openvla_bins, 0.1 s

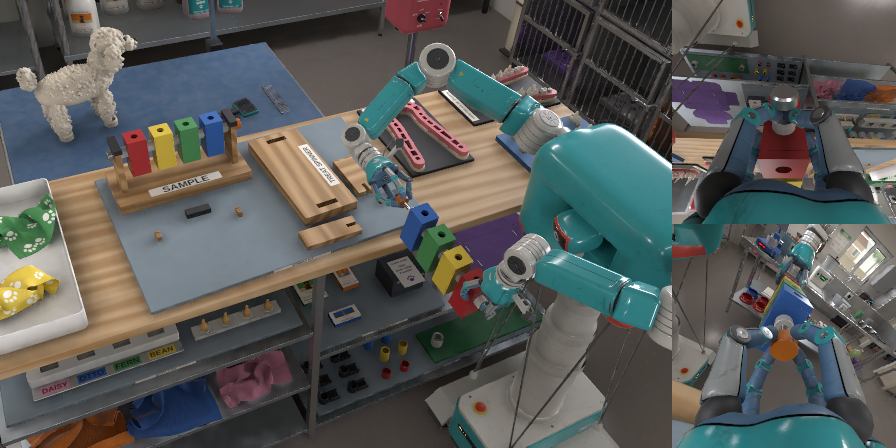R 159 -61 1644, 50 72 -48, -86 44 -24, 24, tips 0 -18 123, 18 0 123, 0 20 123, -19 0 123. L 323 171 1480, -21 51 83, -26 79 -55, 36, tips 0 9 121, 10 0 123, 0 -40 123, -39 0 122. Base. Camera 1256, 6 -72 -69

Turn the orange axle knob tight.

128 128 128 113 108 142 57 128 127 128 129 128 128 128 129 128 127 128 128 128 128 128 128 128 128 43 128 128 128 128 128 128 128 128 128 128 128 128 128 128 128
